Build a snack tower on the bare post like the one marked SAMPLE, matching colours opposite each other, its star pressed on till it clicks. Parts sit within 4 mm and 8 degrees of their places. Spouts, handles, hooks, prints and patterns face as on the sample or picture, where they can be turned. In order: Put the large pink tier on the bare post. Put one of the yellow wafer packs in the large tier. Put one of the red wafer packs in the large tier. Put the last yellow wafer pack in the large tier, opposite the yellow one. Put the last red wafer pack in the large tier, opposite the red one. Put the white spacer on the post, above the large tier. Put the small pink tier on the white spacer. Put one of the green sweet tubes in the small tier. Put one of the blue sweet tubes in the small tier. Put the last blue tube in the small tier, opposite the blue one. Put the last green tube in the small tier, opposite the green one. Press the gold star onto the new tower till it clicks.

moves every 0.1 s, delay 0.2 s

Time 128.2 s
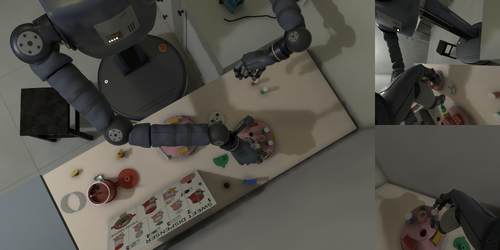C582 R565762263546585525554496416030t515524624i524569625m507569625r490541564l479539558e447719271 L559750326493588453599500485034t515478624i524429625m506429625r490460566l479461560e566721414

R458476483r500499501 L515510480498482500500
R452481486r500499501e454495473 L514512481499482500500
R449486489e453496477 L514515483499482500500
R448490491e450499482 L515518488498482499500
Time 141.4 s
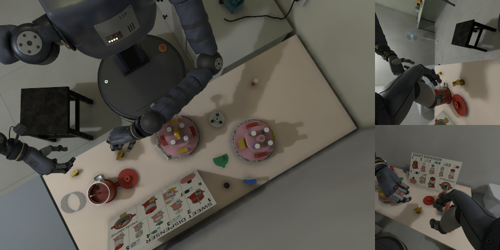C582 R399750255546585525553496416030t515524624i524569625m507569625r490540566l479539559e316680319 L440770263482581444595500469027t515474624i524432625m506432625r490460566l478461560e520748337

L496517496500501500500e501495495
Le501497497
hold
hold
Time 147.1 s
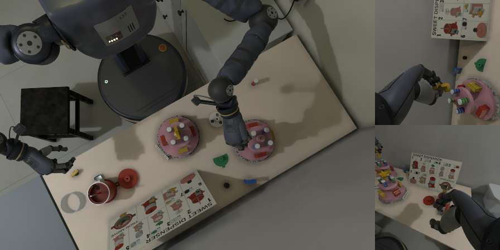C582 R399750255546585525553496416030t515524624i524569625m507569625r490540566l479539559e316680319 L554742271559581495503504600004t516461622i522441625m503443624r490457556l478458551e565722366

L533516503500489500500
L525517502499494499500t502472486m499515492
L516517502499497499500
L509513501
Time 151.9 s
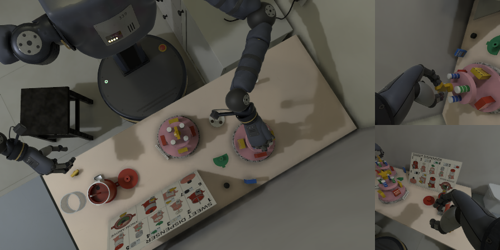C582 R399750255546585525553496416030t515524624i524569625m507569625r490540566l479539559e316680319 L571751273559581504485506599021t515471624i523435625m507435625r490459562l478460556e565724370

L505456501r500500502
L505456501
L504463501r500501501l501500501
L502473500r500501501e503485494
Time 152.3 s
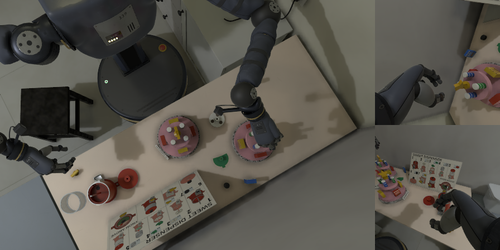C582 R399750255546585525553496416030t515524624i524569625m507569625r490540566l479539559e316680319 L573735273559581504485506599022t515472624i524435626m507435625r490459564l478460558e567719368

L501486500l501501501
Lr500500501
hold
hold
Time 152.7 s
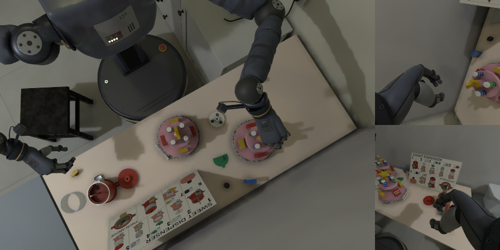C582 R399750255546585525553496416030t515524624i524569625m507569625r490540566l479539559e316680319 L574725273559581504485505599022t515472624i524435626m507435625r490460566l479461560e568713366

hold
hold
hold
hold
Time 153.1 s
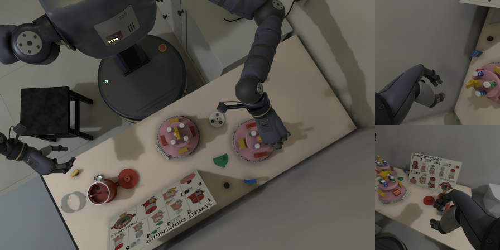C582 R399750255546585525553496416030t515524624i524569625m507569625r490540566l479539559e316680319 L574726273559581504485506599022t515472624i524435626m507435625r490460566l479461560e568713366

hold
hold
hold
hold
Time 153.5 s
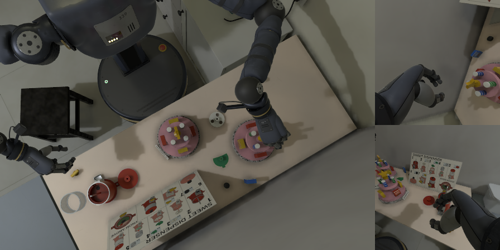C582 R399750255546585525553496416030t515524624i524569625m507569625r490540566l479539559e316680319 L574726273559581504485506599022t515472624i524435626m507435625r490460566l479461560e568713366

done
